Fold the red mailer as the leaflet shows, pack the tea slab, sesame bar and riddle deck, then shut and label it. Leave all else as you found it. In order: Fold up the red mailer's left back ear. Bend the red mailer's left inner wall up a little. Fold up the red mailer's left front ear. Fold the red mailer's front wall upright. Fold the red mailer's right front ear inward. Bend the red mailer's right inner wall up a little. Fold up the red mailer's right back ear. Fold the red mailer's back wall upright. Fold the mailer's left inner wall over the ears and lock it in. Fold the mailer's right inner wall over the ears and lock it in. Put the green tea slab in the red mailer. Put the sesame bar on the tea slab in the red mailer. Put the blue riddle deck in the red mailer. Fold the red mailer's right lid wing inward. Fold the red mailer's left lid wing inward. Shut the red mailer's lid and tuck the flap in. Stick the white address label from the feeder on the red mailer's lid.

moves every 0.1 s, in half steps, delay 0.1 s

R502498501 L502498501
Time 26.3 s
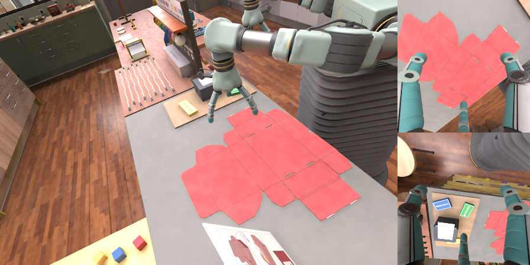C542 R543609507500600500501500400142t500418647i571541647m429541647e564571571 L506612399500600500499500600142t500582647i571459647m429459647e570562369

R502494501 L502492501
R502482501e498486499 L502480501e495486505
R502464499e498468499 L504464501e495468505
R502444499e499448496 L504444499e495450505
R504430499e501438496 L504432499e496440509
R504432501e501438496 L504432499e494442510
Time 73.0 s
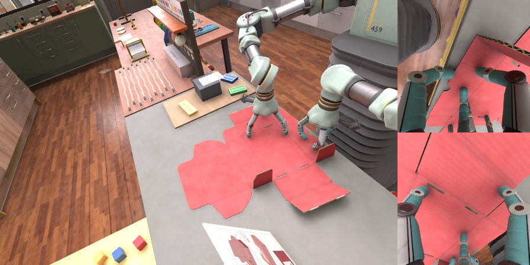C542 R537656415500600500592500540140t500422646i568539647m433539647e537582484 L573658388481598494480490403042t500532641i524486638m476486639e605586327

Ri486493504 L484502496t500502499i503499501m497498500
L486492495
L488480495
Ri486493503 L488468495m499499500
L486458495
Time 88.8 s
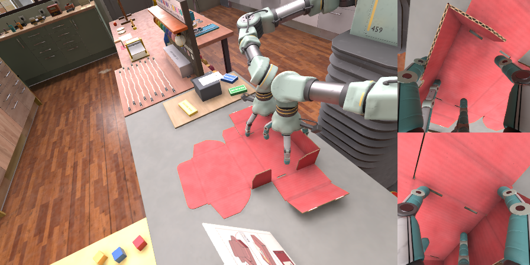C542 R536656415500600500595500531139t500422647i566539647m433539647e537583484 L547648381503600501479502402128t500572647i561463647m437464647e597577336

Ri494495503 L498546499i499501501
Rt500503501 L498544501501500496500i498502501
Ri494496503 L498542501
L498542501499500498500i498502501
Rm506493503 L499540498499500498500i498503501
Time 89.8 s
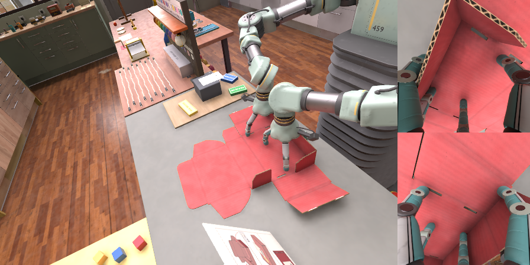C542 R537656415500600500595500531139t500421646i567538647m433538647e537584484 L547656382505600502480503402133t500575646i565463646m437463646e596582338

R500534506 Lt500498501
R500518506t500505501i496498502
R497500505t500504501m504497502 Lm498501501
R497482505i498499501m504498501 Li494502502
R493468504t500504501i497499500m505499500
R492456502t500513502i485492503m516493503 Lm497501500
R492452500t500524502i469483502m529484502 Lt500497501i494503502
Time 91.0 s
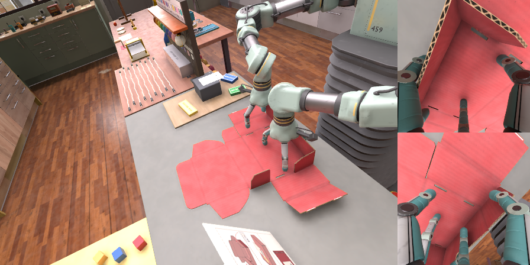C542 R535646417500600499595501530112t500433648i554531648m446531648e536577486 L546656382504600502479503402132t500575646i564463646m436463647e596582338

R494460510i498499500m502499500 Lt500496501
R495460512t500507500i497498500m503498500
R497460513499498498500t500504500 Li496503502
R502464516496496499500t500506500i492495500m508495500 Lt500496502
R507466517491492498500t500517500i477487499m523487499 Lm496501500
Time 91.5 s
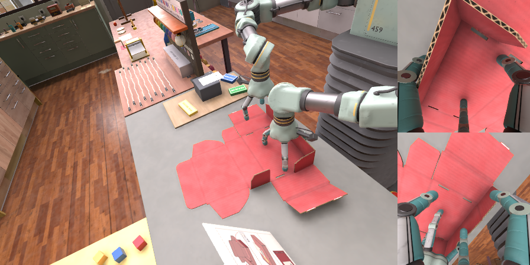C542 R534638419500600499595501530108t500439647i554531647m446531647e536571489 L546656382504600502479503402132t500575646i564463647m436463647e597582338

R513474517486490495500t500501500i498499500m502499500 Lt500495502
R517480516482486495500t500501500i496498500m504498500
R518488514480486495500t500496500i508504500m493504500 Li496502502
R520494511480484495500t500499499i501501499m499501499
R520498511480484495500i500500499m500500499
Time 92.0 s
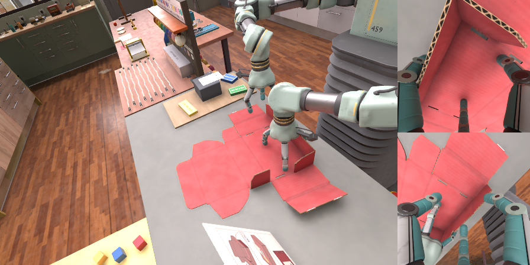C542 R537632422502599490593502537089t500445647i544526647m456526647e537571497 L546656382504600502479503402132t500575647i564463647m436463647e597582338

R520498511480484495500t500505500i489494499m510494499 Lt500494501m496500499
R522500511478484496500t500504500i498499500m502499500
R522500511478484496500t500509500i491495499m509495499
R522500511479484498500t500521497i478487495m522487495 Li495503502
R520500511479484498500t500505500i499499500m502499500
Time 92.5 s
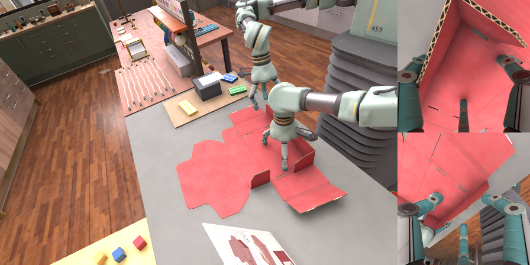C542 R541632424507597476588505547079t500449646i540523646m460523646e539575508 L546656382505600502479503402133t500575646i565462647m436463646e596582338

R521500509479484498500t500500501
R521500509477486498500t500496500i509505501m491505501 Lt500493502
R521500509477486500500t500504499i498499499m502499499 Li494503502
R522500511477486500500t500503496i498499496m501499496
R521500509477486500500t500505499i494496498m506496498 Li494504502
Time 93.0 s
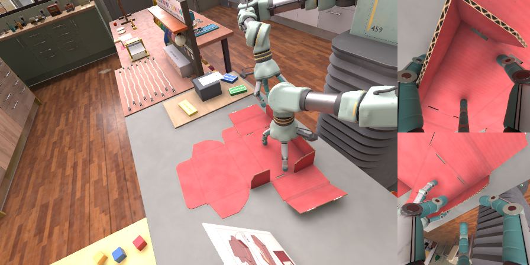C542 R546632426511592462583512554067t500458646i536521646m464521646e542580517 L546656382505600502479503402133t500575646i564463647m436463646e596582338

R522500511477486500500t500514496i483490494m517490494
R521500509477486500500t500502496i499499495m502499495 Lm496500500
R521500509478486502500t500499495i502502495m498502495 Lt500492502
R519500509478486502500t500496495i506504495m494504495 Li496503501
R521500509478486502500t500500496i501501495m499501495
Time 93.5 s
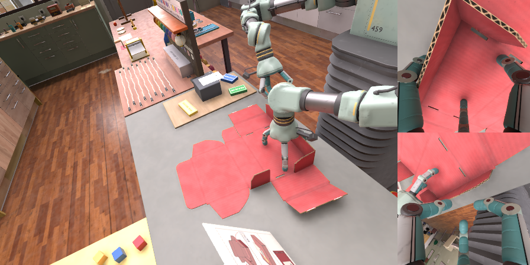C542 R550631427515585450577522560049t500465640i528516639m473516639e547584526 L546656382505600502479503402132t500575646i563463647m436463646e597582338

R522500511478486502500t500501497i498499495m502499495
R521500509478488502500t500501498
R514500507484492502500t500502497 Li497502502
Rt500503497 Li498502502
Rt500503500i497498499m503498499 Lm495501500
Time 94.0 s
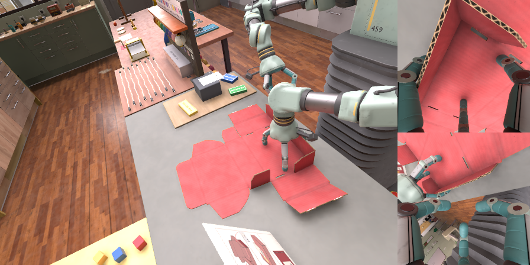C542 R555631429519577439571532562049t500466635i527516633m473516633e552587534 L546656381504600502479503402131t500575646i563464646m436463647e597582338

Rt500505500i491495496m509495496 Lt500492503
Rt500501499i500499500m500499500
Ri502501501m497501501 Lt500491502
Li495503502
hold
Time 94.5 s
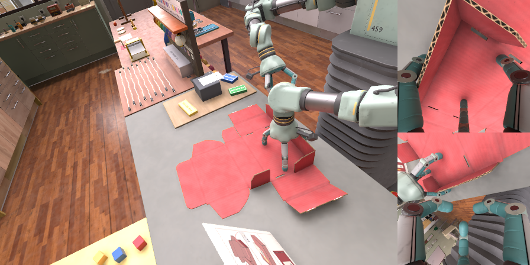C542 R555631429519576438571533562042t500470633i525514632m475514632e552587535 L546656382504600502479502402134t500574647i565463646m435463647e596582338

R497502497m499501500
R496502495 Li495503502m497501499
Lm498501499
Li494503502
hold
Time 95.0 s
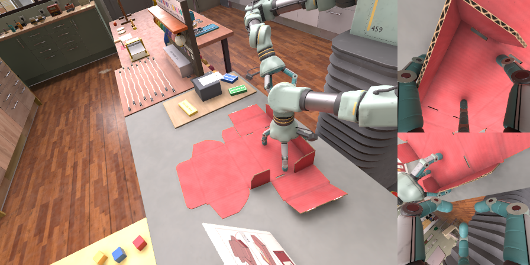C542 R554632429519576438571533562046t500469632i526515632m473516632e552587535 L546656381505600501479502402134t500574647i565463646m435462646e596582338

Lm499502500
Lt500491502
R496510495 Lm499502501
R491534490 Lm500502501
R481554482501500498500
R468562480 Lt500490502m500502501
R455550479
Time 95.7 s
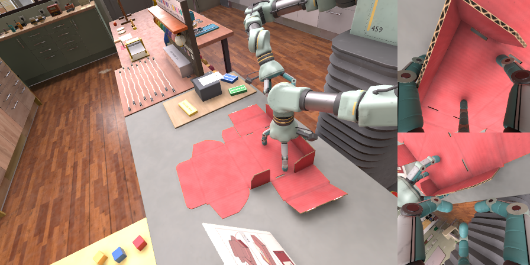C542 R553637428519576438571533562046t500469632i526515632m473516632e552589533 L546656381505600501479502402133t500574647i564463646m434462646e596582338

R445530480 Lm501502502
R441512474 Lm501503502
R441502466
R448500454i501500500 Li495504502m501503501
R458500443 Lm502503501
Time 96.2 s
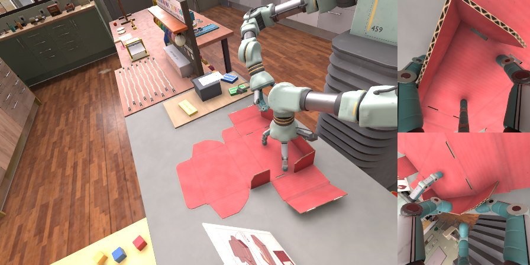C542 R544642423520576438571532563046t500469632i526516632m473516632e549593527 L546656381504600502479503402133t500574647i564463646m435462647e596582338

R473500437
R488500433i501498500
R502500431
R517498433i501498500 Lm503503501
R531498438i500498500e484502450 Lm503504501
